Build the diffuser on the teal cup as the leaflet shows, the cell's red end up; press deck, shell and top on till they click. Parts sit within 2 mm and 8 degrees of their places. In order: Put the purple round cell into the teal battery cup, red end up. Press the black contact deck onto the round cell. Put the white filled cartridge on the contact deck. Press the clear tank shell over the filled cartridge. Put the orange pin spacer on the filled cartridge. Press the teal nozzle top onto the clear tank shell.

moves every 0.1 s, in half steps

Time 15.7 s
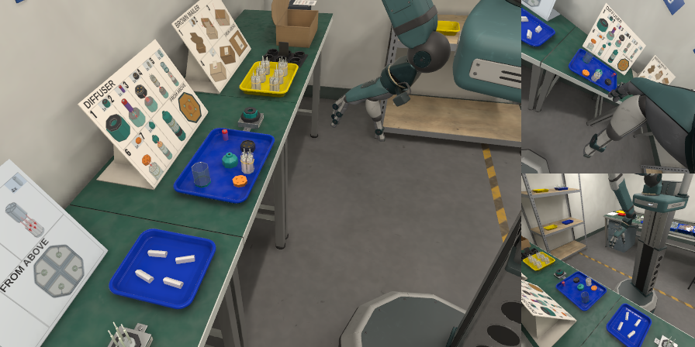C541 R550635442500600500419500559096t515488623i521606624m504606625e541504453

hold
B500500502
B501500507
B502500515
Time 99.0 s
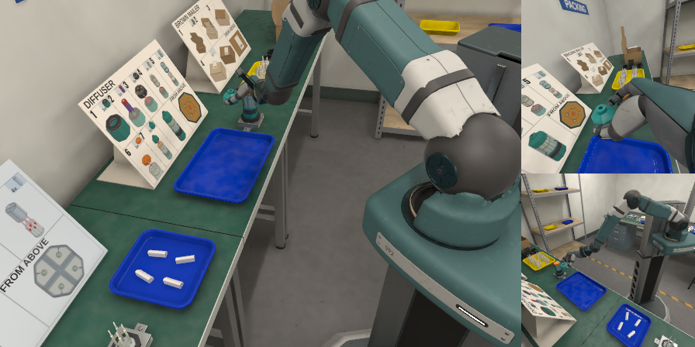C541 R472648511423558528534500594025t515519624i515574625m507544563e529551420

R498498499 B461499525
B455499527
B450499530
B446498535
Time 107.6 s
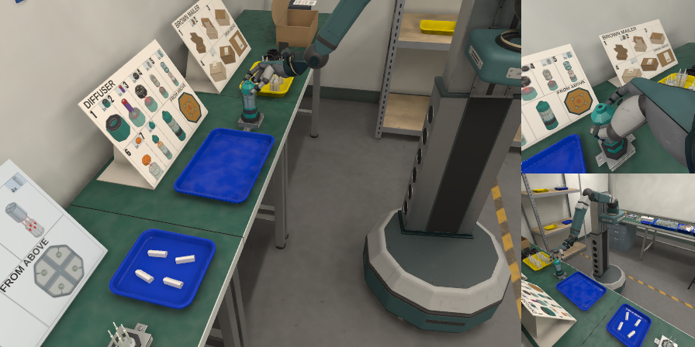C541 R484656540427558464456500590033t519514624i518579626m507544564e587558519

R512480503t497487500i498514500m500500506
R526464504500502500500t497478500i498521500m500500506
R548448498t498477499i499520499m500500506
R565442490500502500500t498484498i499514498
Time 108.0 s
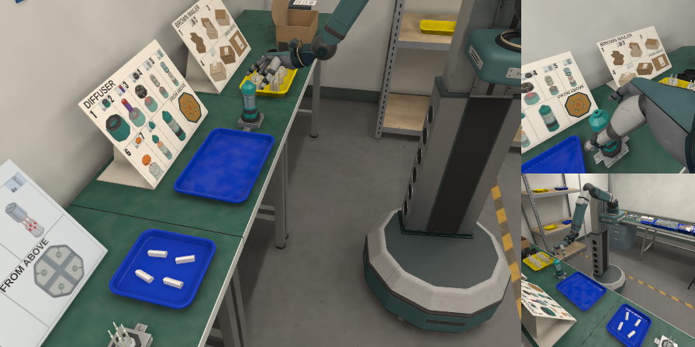C541 R491648540426558465457500590066t516492624i516601625m507544572e590549519

R578444480m500500503
R582450474
R578462470
R564474470i500501500
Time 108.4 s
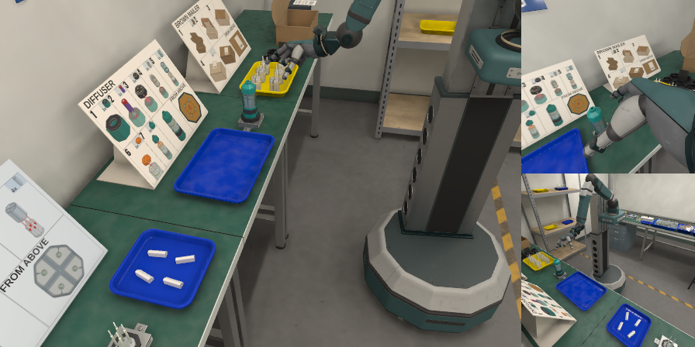C541 R507638535426557465457500590072t515488623i515605624m507544574e598534516

R536486480
hold
R500500496
R499500497500500500500
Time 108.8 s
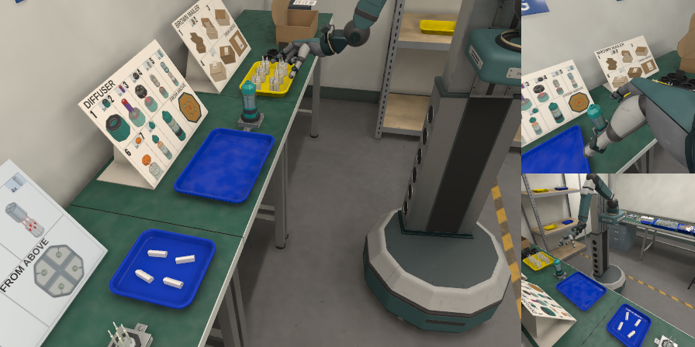C541 R510637533426558465457500590072t515488623i515605624m507544574e601531515

hold
hold
hold
hold
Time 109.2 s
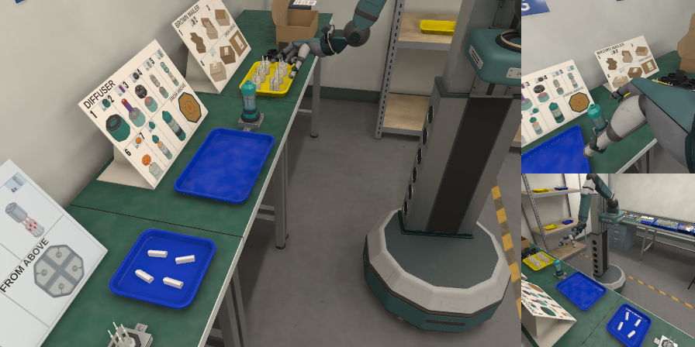C541 R510637533426558465457500590072t515488623i515605624m507544574e601531515

hold
hold
hold
hold
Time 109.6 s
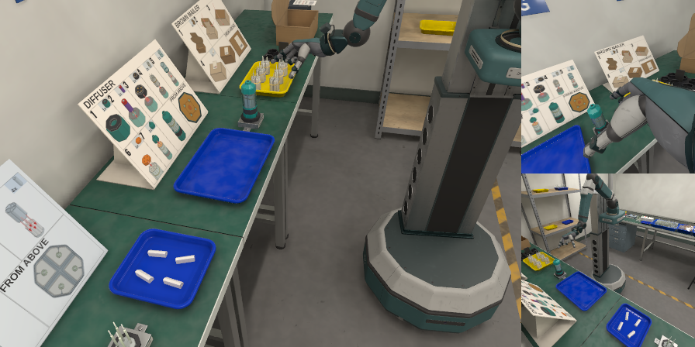C541 R510637533426557465457500590072t515488623i515605624m507544574e601531515

hold
hold
hold
hold
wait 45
done
